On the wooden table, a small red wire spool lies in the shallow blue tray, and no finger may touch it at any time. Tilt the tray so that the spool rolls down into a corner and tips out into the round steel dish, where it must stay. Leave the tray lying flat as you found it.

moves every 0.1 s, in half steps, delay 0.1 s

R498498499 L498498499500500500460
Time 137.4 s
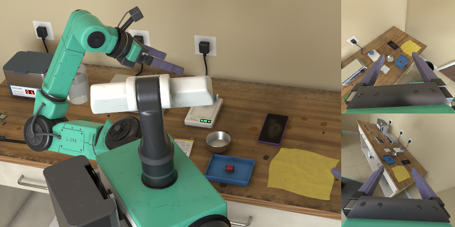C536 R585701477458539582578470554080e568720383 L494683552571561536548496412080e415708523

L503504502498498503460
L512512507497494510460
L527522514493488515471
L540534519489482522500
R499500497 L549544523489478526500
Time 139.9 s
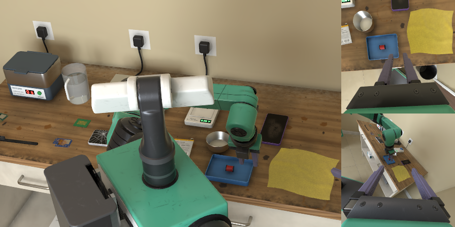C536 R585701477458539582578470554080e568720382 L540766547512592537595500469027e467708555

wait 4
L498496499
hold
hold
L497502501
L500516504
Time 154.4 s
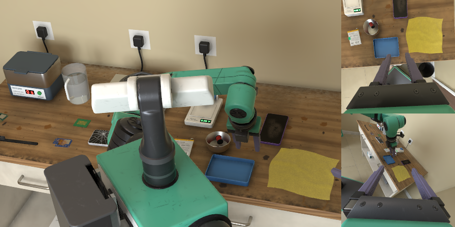C536 R585702477458539582578470554080e568720382 L539751547512592537595500469040e468706556

hold
hold
hold
hold
hold
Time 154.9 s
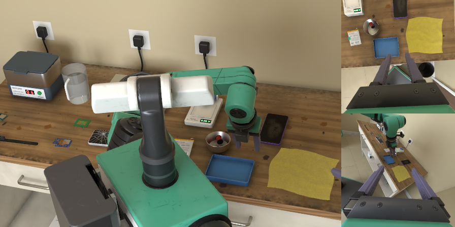C536 R585702477458539582578470554080e568720382 L539751547512592537595500469040e468706556

done
